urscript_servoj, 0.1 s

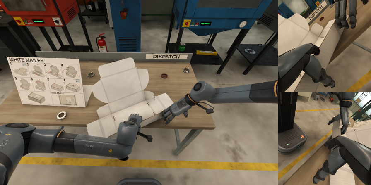R joints 77 69 -120 92 -32 39 69, 458 -210 843, 3 -9 -100, -21 97 -9, 96, tips 17 -13 122, 29 106 123, 6 107 124, -18 112 119. L joints 39 43 -90 120 1 -74 93, 407 11 820, -1 1 -100, -99 17 1, 85, tips 17 5 124, 28 -99 125, 6 -93 125, -17 -99 121. Torso joints 713. Base. Head 0 50. Camera 127 0 1463, 64 0 -77, 0 -100 0
servoj([1.3426, 1.2035, -2.0939, 1.5980, -0.5501, 0.6806, 1.2094]) # right
rq_move(0) # right
set_thumb([0.017, -0.013, 0.122]) # right
set_index([0.029, 0.106, 0.123]) # right
set_middle([0.006, 0.107, 0.124]) # right
set_ring([-0.018, 0.112, 0.119]) # right
servoj([0.6770, 0.7536, -1.5675, 2.0860, 0.0118, -1.2978, 1.6157]) # left
rq_move(29) # left
set_thumb([0.017, 0.005, 0.124]) # left
set_index([0.028, -0.099, 0.125]) # left
set_middle([0.006, -0.093, 0.125]) # left
set_ring([-0.017, -0.099, 0.121]) # left
set_torso([0.713])
set_base([0.000, 0.000, 0.0000])
set_head([0.0001, 0.8722])

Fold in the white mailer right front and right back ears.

servoj([1.3414, 1.2005, -2.0940, 1.5951, -0.5493, 0.6801, 1.2097]) # right
set_thumb([0.017, -0.013, 0.121]) # right
set_index([0.029, 0.107, 0.124]) # right
set_middle([0.006, 0.107, 0.125]) # right
set_ring([-0.018, 0.110, 0.120]) # right
servoj([0.6784, 0.7539, -1.5659, 2.0837, 0.0272, -1.2928, 1.6105]) # left
rq_move(27) # left
set_thumb([0.017, 0.005, 0.123]) # left
set_index([0.029, -0.099, 0.125]) # left
set_middle([0.006, -0.097, 0.125]) # left
set_ring([-0.018, -0.099, 0.121]) # left
set_base([0.000, 0.000, -0.0002])
